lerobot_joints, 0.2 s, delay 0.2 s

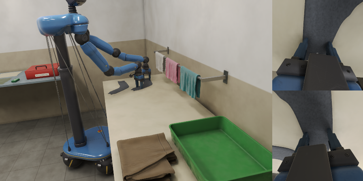R joints -24 26 68 0 -94 -4, 546 -9 14, 0 0 -100, 47 -89 0, 56. L joints -4 47 30 0 -77 -91, 671 173 14, 0 0 -100, -100 8 0, 56. Torso joints 677. Base. Camera 159 -1850 702, 17 92 -36, 97 -21 -7
{"right_j1.pos": -24.0, "right_j2.pos": 25.8, "right_j3.pos": 68.4, "right_j4.pos": -0.1, "right_j5.pos": -94.1, "right_j6.pos": -3.8, "right_grip.pos": 59, "left_j1.pos": -4.2, "left_j2.pos": 47.1, "left_j3.pos": 30.4, "left_j4.pos": -0.2, "left_j5.pos": -77.5, "left_j6.pos": -90.6, "left_grip.pos": 60, "t1.pos": 676.9, "forward.pos": 0.0, "left.pos": 0.0, "turn_left.pos": 0.0}

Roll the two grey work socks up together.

{"right_j1.pos": -23.9, "right_j2.pos": 26.1, "right_j3.pos": 67.4, "right_j4.pos": 0.1, "right_j5.pos": -93.8, "right_j6.pos": -3.9, "right_grip.pos": 49, "left_j1.pos": -4.2, "left_j2.pos": 47.1, "left_j3.pos": 29.9, "left_j4.pos": -0.2, "left_j5.pos": -76.9, "left_j6.pos": -90.6, "left_grip.pos": 45, "t1.pos": 676.3, "forward.pos": 0.0, "left.pos": 0.0, "turn_left.pos": 0.0}
